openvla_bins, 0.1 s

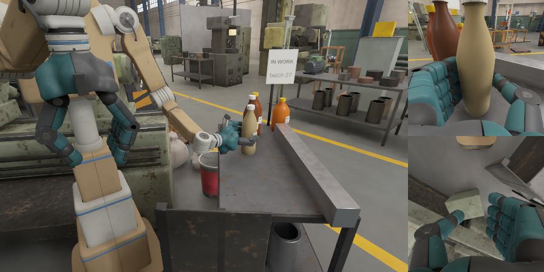R -214 25 434, 2 91 42, 85 -23 46, 50, tips 0 -40 180, 43 36 183, 14 36 183, -14 36 183, -43 36 183. L 208 -4 1059, 82 -12 56, 57 34 -75, 64, tips 0 46 180, 43 -44 184, 14 -44 184, -14 -44 184, -43 -44 184. Camera 539, -2 -91 -42

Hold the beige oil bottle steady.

128 128 128 128 128 128 81 128 128 128 128 128 128 128 128 128 128 128 128 128 128 128 128 128 128 128 128 128 80 128 128 128 128 128 128 128 129 129 128 129 129 128 128 128
